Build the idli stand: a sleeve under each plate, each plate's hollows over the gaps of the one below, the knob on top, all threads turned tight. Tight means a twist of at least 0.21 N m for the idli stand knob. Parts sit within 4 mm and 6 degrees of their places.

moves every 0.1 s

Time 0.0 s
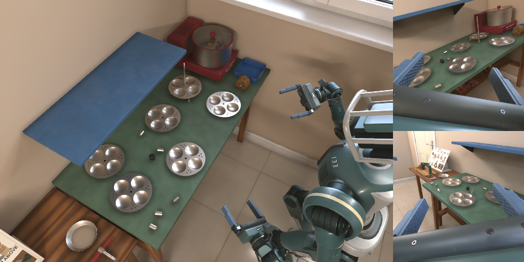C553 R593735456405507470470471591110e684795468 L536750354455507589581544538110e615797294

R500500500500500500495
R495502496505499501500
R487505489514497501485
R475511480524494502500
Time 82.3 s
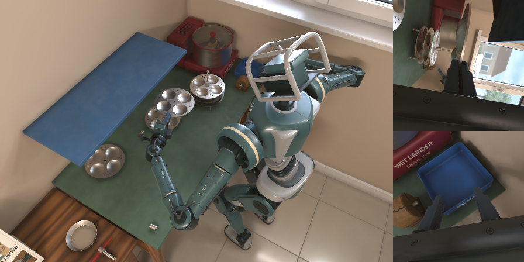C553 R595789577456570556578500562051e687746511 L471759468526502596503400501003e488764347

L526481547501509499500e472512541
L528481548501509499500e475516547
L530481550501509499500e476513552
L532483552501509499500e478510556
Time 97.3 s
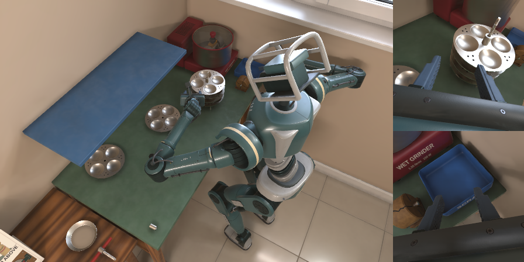C553 R595789577454568557578501562051e687746509 L493766503499546589600503500063e463753387

R501499500501500502500 L454495449500490499508
R501500499501500502500 L454498450501490497500
R501500499501500502500 L455500451502490496509
R502498500 L455501451504489494500
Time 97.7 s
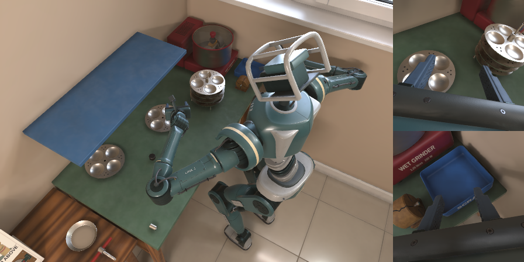C553 R596789577452566558578503562051e688747507 L477765485489545589599500512076e469741359

R502498500501500501500 L455503450506488492508
R501498500501500500500 L455505450508487490500
R500499500500500499500 L456507450509487488509
R499499500499500498500 L456508450511487485500
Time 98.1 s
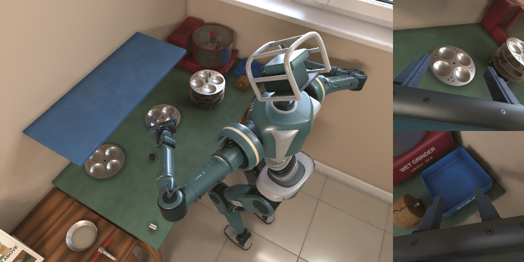C553 R596788577452565558578502562051e688747507 L456767462478538590594482531096e483725341

R499500500498500498500 L457510451514487482509
L457512452516486479500
R499501501499500498500 L457514452517485476505
R499501501499500498500 L458516453518485472500
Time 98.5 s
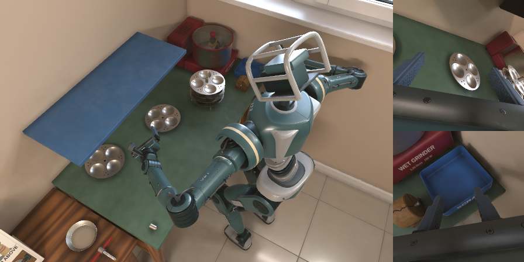C553 R596788577453568557578502562051e688746508 L438772441470527591576448540110e490720336

R499501500499500498500 L458517454519486469500
R499501500 L459519456520487468500
R499501500499500499500 L459520458519487467500
R499501500499500499500e498502503 L457521459518488467500
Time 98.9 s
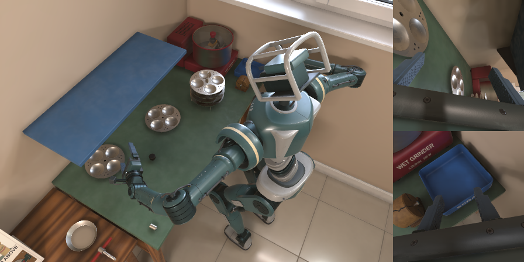C553 R595788577455569556578501562051e687745510 L420780422462518591535412531110e486721339

R499501500499500499500 L456520461516489469500
R499501500499500499500 L461518468513492475500
L467514475509494482500
R500501500 L480508486505497490500
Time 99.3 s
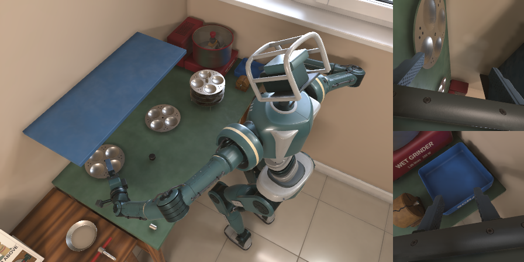C553 R595789577456571555578500562051e687746511 L404787409458515589497401515110e481729343

L492503495
hold
hold
L498508505
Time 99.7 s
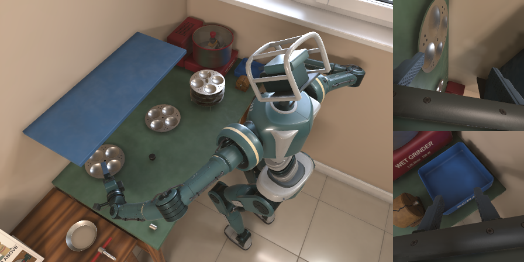C553 R595789577456571555578500562051e687746511 L402788408458515589493401514110e480730344

L497516509
L497519509
L497515506
L498508505
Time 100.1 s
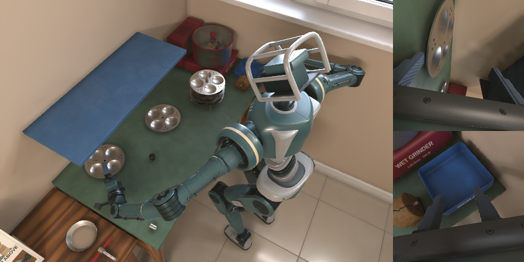C553 R595789577456571555578500562051e687746511 L401794411458515589493401514110e478736346

L497503507
L491501519
L486501529
L488501526
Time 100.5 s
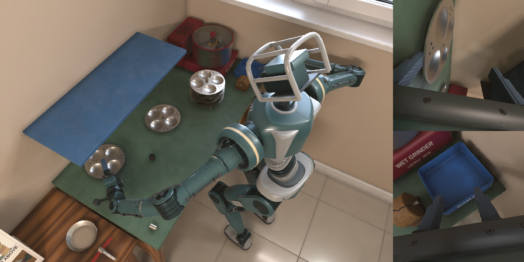C553 R595789577456571555578500562051e687746511 L398795417458516589494401514109e476739349

L494501514
hold
L499501502
L499501501501500500460
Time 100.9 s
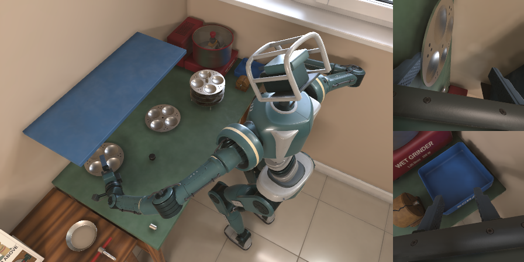C553 R595789577456571555578500562051e687746511 L396795421458516589493401515110e475741350

L499501501501500500460
L499500501501500500460
L500499500500500500460
L500499499500500500460
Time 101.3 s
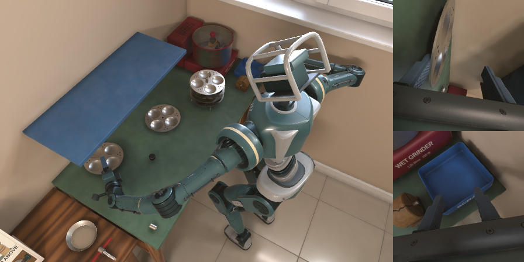C553 R595789577456571555578500562051e687746511 L396795421458516589493401514079e475741351

L500500499500500500460
L500500499500500500460
L500500500500500500460
L500500500500500500460
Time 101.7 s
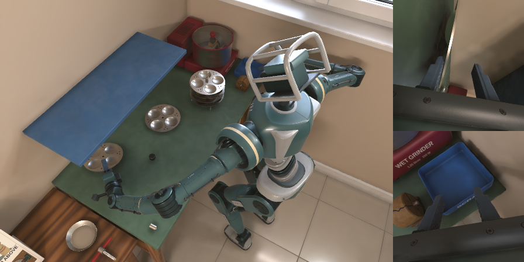C553 R595789577456571555578500562051e687746511 L396795421458516589493401514043e475741351

L500500500500500501460
L500500500500500501466
L500499500500500500500
hold
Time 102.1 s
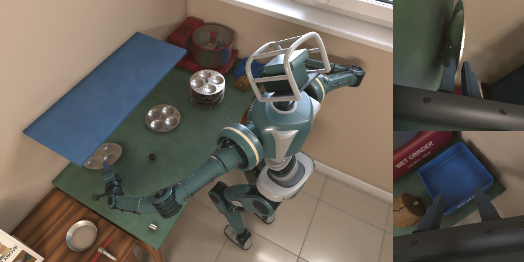C553 R595789577456571555578500562051e687746511 L396795421458515589494401514007e475741351

hold
hold
L500500500
hold
hold
